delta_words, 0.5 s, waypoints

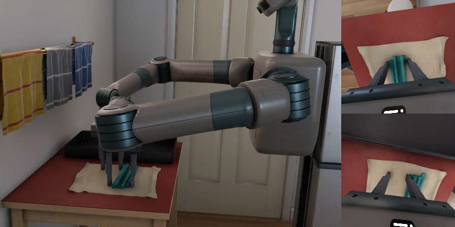R -201 524 1343, 5 100 0, 100 -5 -6, 55. L -148 525 1199, 0 100 0, -100 0 6, 66. Base. Camera 539, 1 23 97, 100 -3 0

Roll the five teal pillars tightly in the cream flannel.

R left 1 up 10 tipaway 0 close 3 L right 1 up 7 tipaway 0 B500500500
